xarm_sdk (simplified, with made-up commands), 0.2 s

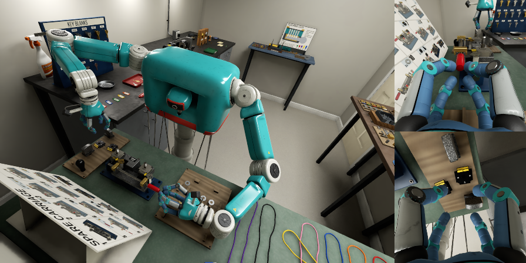R 362 -253 122, 0 0 -100, -89 -45 0, 51, tips 0 -32 123, 32 0 123, 0 32 123, -32 0 123. L 472 164 98, 3 -100 3, -72 0 70, 20, tips 0 17 121, 17 0 122, 0 -16 122, -15 0 122. Base. Camera 750 343 661, -73 -26 -64, -43 89 14
right.set_servo_cartesian([362.3, -252.6, 122.3, 179.7, 0.1, -63.0])
right.set_gripper_position(347)
right.move_thumb(0.0, -32.4, 122.9)
right.move_index(32.4, 0.0, 123.3)
right.move_middle(0.0, 32.4, 123.4)
right.move_ring(-32.2, 0.0, 123.4)
left.set_servo_cartesian([471.8, 163.9, 98.3, 87.2, -45.7, 3.9])
left.set_gripper_position(132)
left.move_thumb(0.0, 16.6, 121.4)
left.move_index(17.2, 0.0, 122.3)
left.move_middle(0.0, -16.4, 121.9)
left.move_ring(-15.0, 0.0, 121.8)
base.move(0.0, 0.0, 0.0)

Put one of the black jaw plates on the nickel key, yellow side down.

right.set_servo_cartesian([368.6, -261.4, 82.5, 179.7, 0.1, -54.1])
right.set_gripper_position(346)
right.move_thumb(0.0, -32.8, 123.3)
right.move_index(32.3, 0.0, 123.2)
right.move_middle(0.0, 32.7, 123.3)
right.move_ring(-32.3, 0.0, 123.3)
left.set_servo_cartesian([470.2, 173.8, 104.4, 87.2, -45.6, 3.8])
left.set_gripper_position(194)
left.move_thumb(0.0, 20.4, 122.1)
left.move_index(20.9, 0.0, 122.7)
left.move_middle(0.0, -20.9, 122.1)
left.move_ring(-20.4, 0.0, 122.1)
